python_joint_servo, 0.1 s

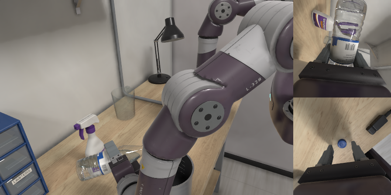R joints -17 57 30 91 -4 2 -117, 387 -88 937, 0 0 -100, -67 -74 0, 58. L joints 45 65 46 55 -79 -85 -67, 515 332 1077, 83 -55 -4, 13 12 98, 65. Torso joints 946. Camera 166 676 1513, 48 -75 -47, -86 -51 -6
right.servo_j([-0.298, 0.994, 0.521, 1.588, -0.063, 0.035, -2.049])
right.gripper.move(0.058)
left.servo_j([0.780, 1.141, 0.809, 0.958, -1.379, -1.482, -1.165])
left.gripper.move(0.065)
torso.move(0.946)

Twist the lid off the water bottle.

right.servo_j([-0.286, 0.829, 0.537, 1.742, -0.030, -0.027, -2.088])
left.servo_j([0.780, 1.137, 0.818, 0.949, -1.374, -1.489, -1.217])
left.gripper.move(0.060)
